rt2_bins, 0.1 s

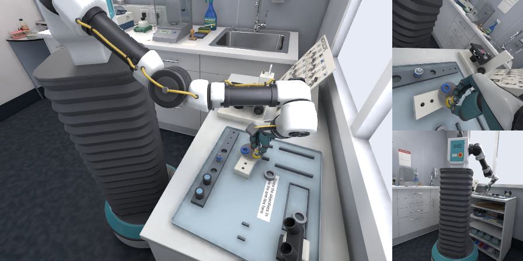R 494 -365 897, 0 1 -100, -2 100 1, 18, tips 15 30 124, 24 63 126, 6 63 125, -10 40 66, -21 39 60. Base. Camera 224 -801 1382, 11 76 -65, 99 -16 -3

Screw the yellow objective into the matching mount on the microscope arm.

0 128 128 128 128 128 128 225 127 127 128 128 126 128 128 126 128 128 128 128 128 128 128 128 128 128
